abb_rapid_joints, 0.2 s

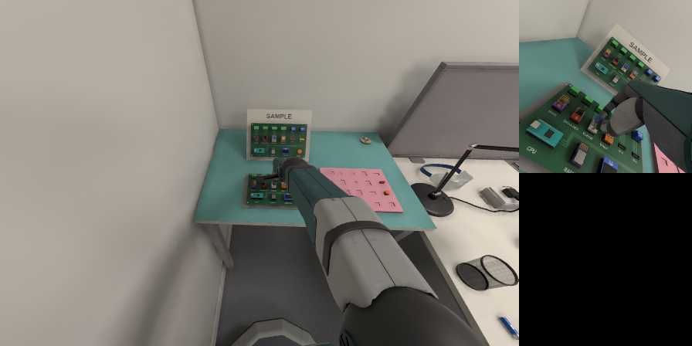R joints -89 34 87 19 11, 56 676 59, -11 8 -99, 17 98 6, 1, tips 15 35 125, 16 57 126, 7 45 64. Torso joints 477. Base. Head 83 49. Camera -51 250 605, 7 65 -76, 99 -11 0
MoveAbsJ [-88.5,33.6,86.6,18.6,10.8], vmax, fine, tool0;
g_MoveTo 1.5;
Set_thumb [15.1,34.5,124.5];
Set_index [15.8,57.0,125.9];
Set_middle [6.6,45.0,64.4];
Set_torso [476.9];
Set_base [0.0,0.0,0.0];
Set_head [83.4,49.3];

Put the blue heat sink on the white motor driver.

MoveAbsJ [-88.5,34.8,85.1,20.4,10.9], vmax, fine, tool0;
g_MoveTo 0.0;
Set_thumb [15.2,41.7,122.2];
Set_index [16.8,49.5,123.6];
Set_middle [6.6,44.4,64.9];
Set_base [-0.1,0.0,0.0];
Set_head [83.5,49.4];
